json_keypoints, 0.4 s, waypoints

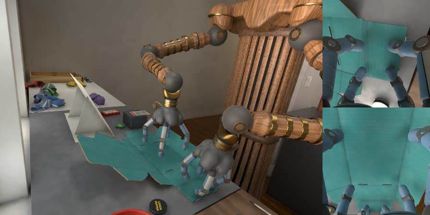R 585 6 926, 0 0 -100, -72 69 0, 161, tips 0 -90 179, 89 0 179, 1 90 179, -90 0 179. L 584 237 890, 0 -29 -96, -73 66 -20, 67, tips 0 43 179, 44 0 179, 0 -44 179, -43 -2 179. Base. Camera 1061 598 1323, -57 -77 -29, -82 56 11
{"right": {"points": [584.6, 6.3, 1045.9, 650.3, -56.5, 926.1, 520.0, 69.2, 925.6], "thumb": [0.0, -90.2, 179.1], "index": [89.2, -0.3, 178.9], "middle": [0.8, 90.4, 178.6], "ring": [-89.6, 0.4, 179.2]}, "left": {"points": [583.7, 271.8, 1004.8, 552.0, 265.3, 881.2, 615.4, 207.8, 898.9], "thumb": [0.0, 42.7, 178.6], "index": [44.3, 0.0, 179.1], "middle": [0.0, -44.3, 179.1], "ring": [-43.4, -1.6, 178.9]}, "base": [0.0, 0.0, 0.000]}

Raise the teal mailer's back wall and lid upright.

{"right": {"points": [631.6, 2.4, 1118.1, 696.5, -60.2, 998.2, 566.8, 64.6, 998.0], "thumb": [0.0, -89.4, 178.7], "index": [89.7, 0.1, 179.4], "middle": [0.1, 89.4, 178.5], "ring": [-89.4, 0.4, 179.4]}, "left": {"points": [583.2, 273.1, 994.7, 550.8, 266.3, 870.2, 618.1, 204.9, 891.2], "thumb": [0.0, 49.4, 180.7], "index": [44.5, 0.0, 179.2], "middle": [0.0, -44.6, 179.2], "ring": [-46.4, 4.1, 179.9]}, "base": [0.0, -0.2, -0.001]}
